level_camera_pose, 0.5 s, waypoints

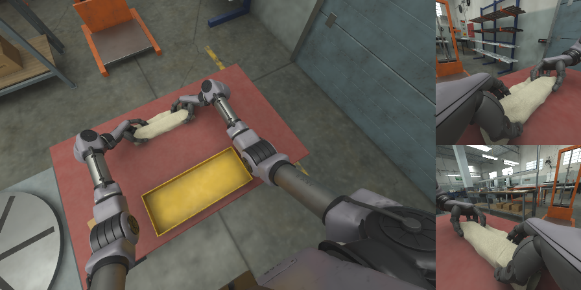R -173 691 409, -47 75 -47, -79 -11 60, 51, tips 18 14 124, 24 84 125, 5 76 125, -12 41 56, -28 40 51. L -322 692 327, 65 75 13, 7 11 -99, 51, tips 19 -13 124, 24 -83 125, 5 -75 125, -12 -42 56, -28 -40 51. Base. Camera 711, 0 93 36, 100 0 0
R457673352453575453421489560051t500500500i500500500m500500500r500500500l500500500 L419673332565575513507511401051t500500500i500500500m500500500r500500500l500500500 B500500500

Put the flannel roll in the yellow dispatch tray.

R457667352454575453421489560036t499523496i499488499m500487497r500502499 L419667331565575512506511401036t498478496i499512499m500513496r500500499
